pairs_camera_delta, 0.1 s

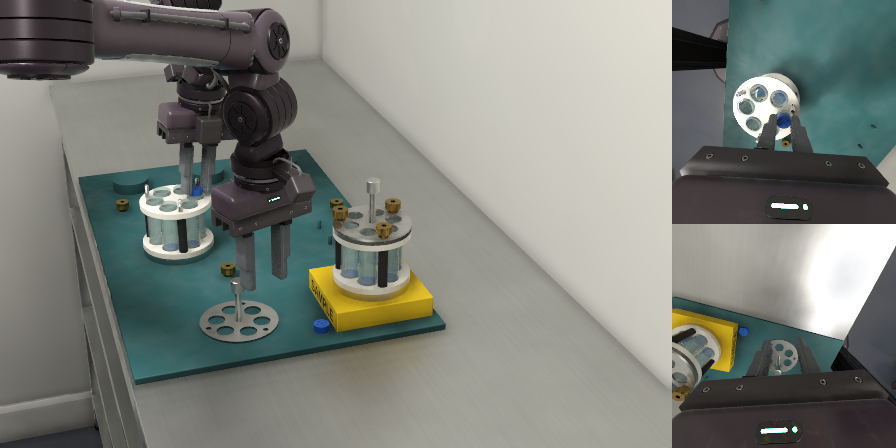R -86 59 1275, -1 90 44, -78 27 -56, 35. L -204 -58 1557, -10 91 39, 88 -10 47, 19. Base. Camera 748, 0 -90 -44

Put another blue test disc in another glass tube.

R: position x=+0 y=+0 z=+0 | L: position x=-1 y=+1 z=+0 rotation rx=+2.0 ry=+1.9 rz=-3.8 grip=-8 | base forward=+0 left=+0 turn_left=+0.0
